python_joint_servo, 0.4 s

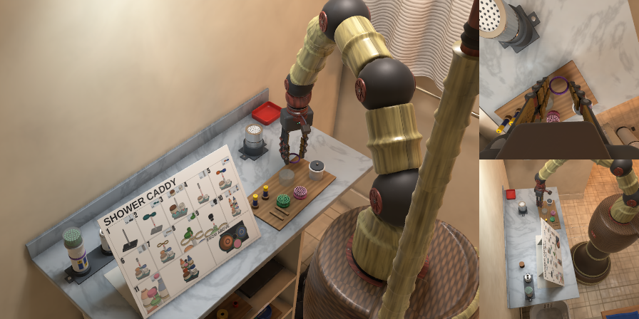R joints 47 42 30 78 0 30 -3, 452 -455 69, -1 0 -100, -69 -72 0, 44. Torso joints 412. Base. Camera -72 898 1370, 35 -65 -68, -88 -47 1
arm.servo_j([0.821, 0.735, 0.524, 1.366, -0.008, 0.518, -0.053])
arm.gripper.move(0.044)
torso.move(0.412)
base.move(0.000, 0.000, 0.000)

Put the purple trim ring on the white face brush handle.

arm.servo_j([0.670, 0.672, 0.505, 1.398, -0.014, 0.596, -0.066])
arm.gripper.move(0.043)
